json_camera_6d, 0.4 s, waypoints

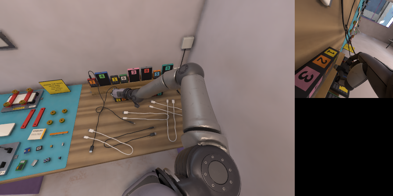R -192 -45 759, -30 -37 88, -95 19 -24, 5, tips 15 26 91, 16 50 92, 5 38 53, -9 36 47. Base. Head -35 52. Camera 1482, 0 -61 -79
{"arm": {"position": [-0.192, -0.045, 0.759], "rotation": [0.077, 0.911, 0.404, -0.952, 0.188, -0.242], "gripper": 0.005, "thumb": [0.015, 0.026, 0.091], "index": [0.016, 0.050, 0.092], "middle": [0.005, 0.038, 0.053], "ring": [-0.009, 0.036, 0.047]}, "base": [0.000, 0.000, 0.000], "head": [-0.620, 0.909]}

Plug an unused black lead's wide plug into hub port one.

{"arm": {"position": [-0.194, -0.039, 0.765], "rotation": [0.103, 0.905, 0.412, -0.953, 0.208, -0.220], "gripper": 0.000, "thumb": [0.015, 0.031, 0.089], "index": [0.016, 0.045, 0.090], "middle": [0.005, 0.038, 0.053], "ring": [-0.008, 0.036, 0.047]}, "base": [0.000, -0.001, 0.001], "head": [-0.618, 0.908]}
